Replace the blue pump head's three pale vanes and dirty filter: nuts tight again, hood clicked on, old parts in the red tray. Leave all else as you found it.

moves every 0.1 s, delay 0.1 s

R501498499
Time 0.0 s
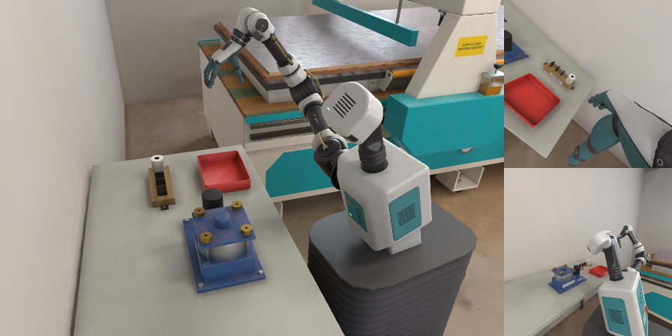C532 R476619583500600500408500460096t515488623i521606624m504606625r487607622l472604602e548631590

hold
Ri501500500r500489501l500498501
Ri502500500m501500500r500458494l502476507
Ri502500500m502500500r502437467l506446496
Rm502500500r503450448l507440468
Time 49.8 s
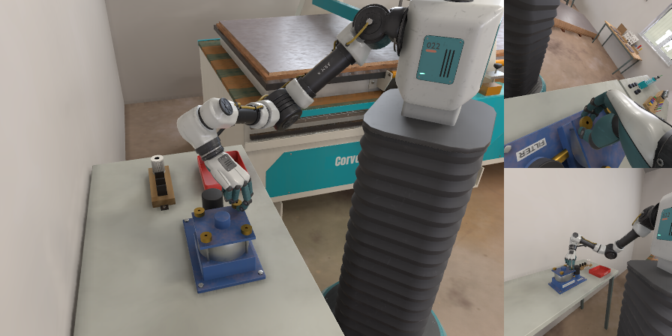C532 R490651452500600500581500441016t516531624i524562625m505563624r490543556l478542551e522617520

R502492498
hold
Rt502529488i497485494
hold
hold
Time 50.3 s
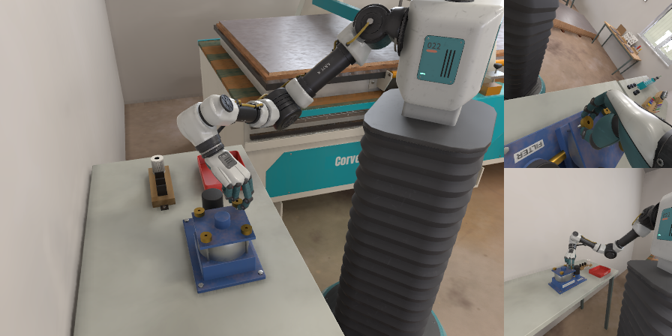C532 R490649451500600500581500441016t513532623i524562625m504565625r490543556l478542551e521616519

hold
R501497500
R500497500t504529488m501484493
R501498501
hold
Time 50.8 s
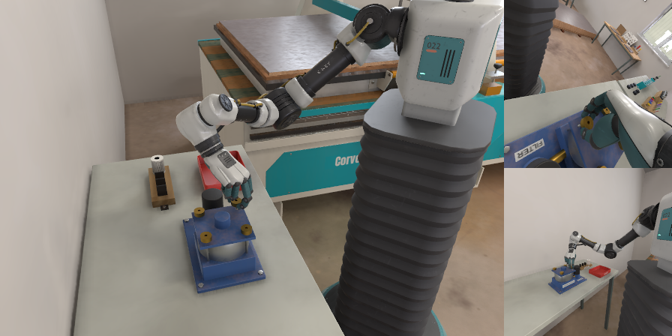C532 R490648452501600500581500441016t512532623i524562625m505565625r490543556l478542551e521616519

hold
R501497500t505530487
R501495500
R502493501500501501500
R507491505500507501500
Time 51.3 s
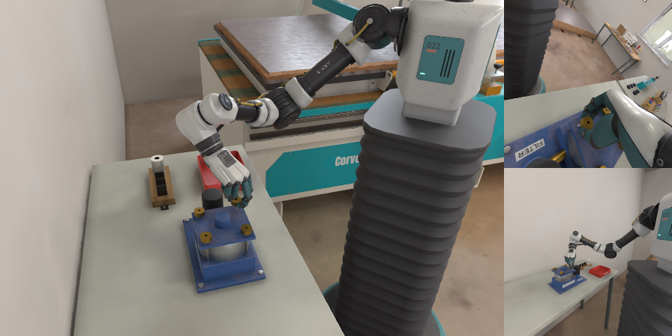C532 R490648452500600500580500441016t513532624i524562625m506565625r490543556l478542551e521615519

R512490510500514500500
R518495515500520500500t506530487
R521504518500525500500
R522516518499530499500
R522525517499533500500
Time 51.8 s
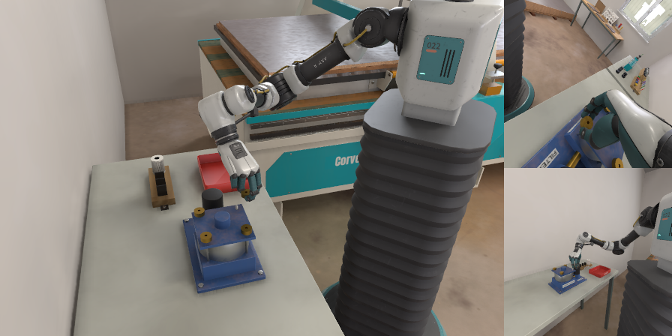C532 R497647459500600501556501417017t514532624i524562625m506565625r490543556l478542551e520611541

R520532515500534500500
R518535512500535500500
R516538510499537500500
R513540508499538500500
R509539506500535500500
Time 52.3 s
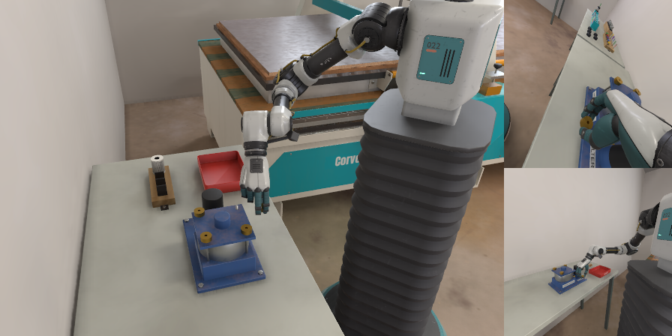C532 R506666466500600500493500400017t515532624i524562625m506564625r490543556l478542551e533612564

R506535504500530500500
R503528501500522501500
R501520500501512501500
R500513499
Rt504525490i497487495m500486493l500500499
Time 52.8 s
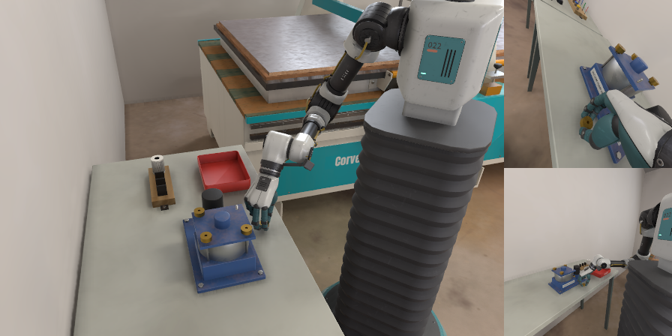C532 R509681468500600499454499411017t515532624i524562625m506564625r490543556l478542551e560631559

R500501499t503520493i497489496m500489495
hold
hold
hold
hold
R500499497
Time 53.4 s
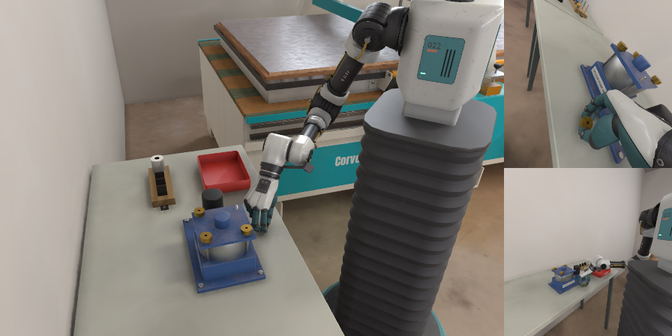C532 R508683468500600499454499411017t516531624i523562625m505564624r490544556l478542550e561632558

hold
R500499498
Rt500521493
hold
hold
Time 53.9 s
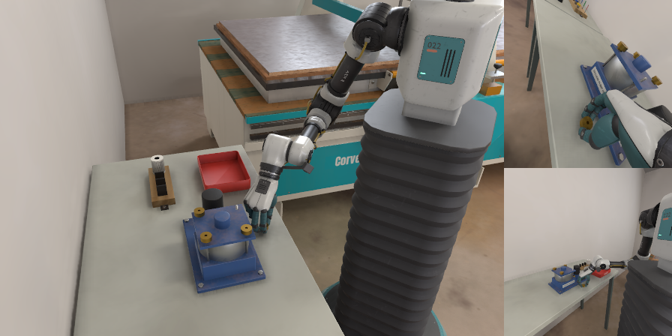C532 R508683468500600499454499411017t515531624i523562625m505564624r490544556l478542550e561632557

Rt501511497i499494498m500495498
Rt501500500i500501500m500499500
R501499499500501500500t501498500i500503500m500502500
Rt500496500i500504500m500504500
Rt500494500i500505500m500506500r500499502l500499501
